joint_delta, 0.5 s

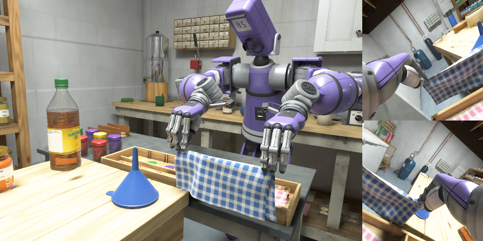R joints 106 9 -79 61 24 -56 64, 756 13 146, 41 1 -91, 91 4 41, 0, tips 14 36 125, 21 47 124, 4 47 124, -13 47 121. L joints 112 42 -90 73 41 -38 55, 753 234 144, 40 -1 -91, -91 2 -40, 0, tips 14 -43 124, 21 -57 126, 4 -56 125, -13 -50 122. Torso joints 415. Base. Camera 1295 364 333, -82 -54 -18, -55 83 3

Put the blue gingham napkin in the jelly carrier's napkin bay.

R472545480616461450562500t502519493i499493496m500498499 L463552514603423470570500t502484494i499512495m500503499
